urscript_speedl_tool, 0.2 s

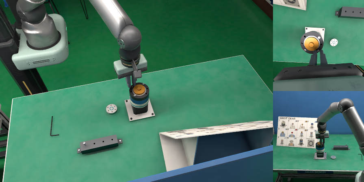R -30 680 562, 0 100 0, -93 0 -37, 10. Camera 827, -1 79 61, 100 2 0

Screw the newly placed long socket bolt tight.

speedl(in_tool([0.003, 0.010, 0.000, 0.00, 0.00, -1.44]), a=5)
rq_move(204)
